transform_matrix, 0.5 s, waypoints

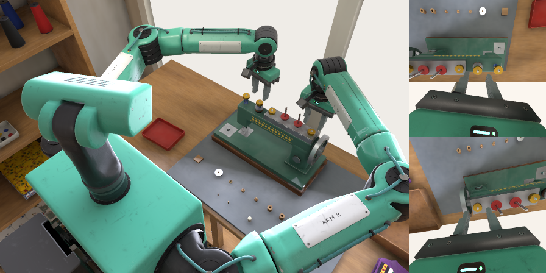R 682 -132 295, -1 0 -100, -1 100 0, 40. L 681 79 306, 0 1 -100, 16 99 1, 40. Base. Camera -33 -382 1068, 44 47 -76, 68 -73 -6
right matrix: -1.000 -0.014 -0.005 0.682 -0.014 1.000 -0.001 -0.132 0.005 0.000 -1.000 0.295; gripper: 0.040
left matrix: -0.987 0.164 0.000 0.681 0.164 0.987 0.005 0.079 0.001 0.005 -1.000 0.306; gripper: 0.040
base: 0.000 0.000 0.000

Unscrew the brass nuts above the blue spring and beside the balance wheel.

right matrix: -1.000 -0.004 0.002 0.682 -0.004 1.000 -0.001 -0.132 -0.002 -0.001 -1.000 0.258
left matrix: -0.984 0.176 -0.001 0.681 0.176 0.984 0.006 0.079 0.002 0.005 -1.000 0.266
